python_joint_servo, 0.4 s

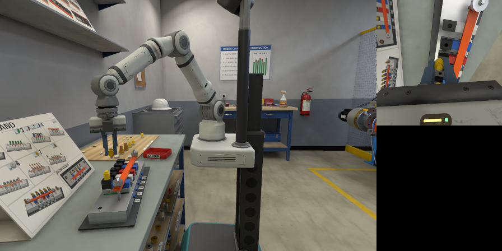R joints -52 35 89 0 56 118, 420 467 143, 0 0 -100, -91 -41 0, 17. Torso joints 527. Base. Camera 89 1102 347, 9 -98 -18, -100 -9 -2
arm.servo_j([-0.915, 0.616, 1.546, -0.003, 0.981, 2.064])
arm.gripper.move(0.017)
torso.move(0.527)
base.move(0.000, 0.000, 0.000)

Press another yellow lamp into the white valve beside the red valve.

arm.servo_j([-0.994, 0.698, 1.426, -0.001, 1.019, 2.128])
arm.gripper.move(0.008)
